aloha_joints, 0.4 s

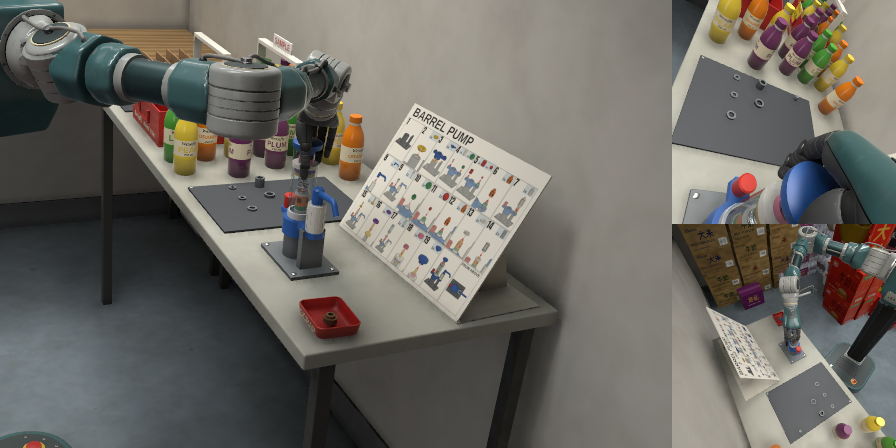R joints 116 79 -121 110 107 -50 -25, 483 -276 192, -1 0 -100, 67 74 -1, 60, tips 15 9 124, 21 85 126, 4 84 125, -12 85 121, -28 87 109. Torso joints 678. Base. Camera -603 -1378 763, 67 62 -40, 71 -70 11
[2.032, 1.381, -2.115, 1.915, 1.872, -0.867, -0.429, 0.63, 0.015, 0.009, 0.124, 0.021, 0.085, 0.126, 0.004, 0.084, 0.125, -0.012, 0.085, 0.121, -0.028, 0.087, 0.109, 0.678, 0.000, 0.000, 0.000]

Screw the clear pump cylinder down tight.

[1.901, 1.179, -2.029, 1.589, 2.330, -1.269, -1.402, 0.63, 0.015, 0.009, 0.124, 0.021, 0.085, 0.126, 0.004, 0.084, 0.125, -0.012, 0.084, 0.121, -0.028, 0.086, 0.109, 0.677, 0.000, 0.000, 0.000]
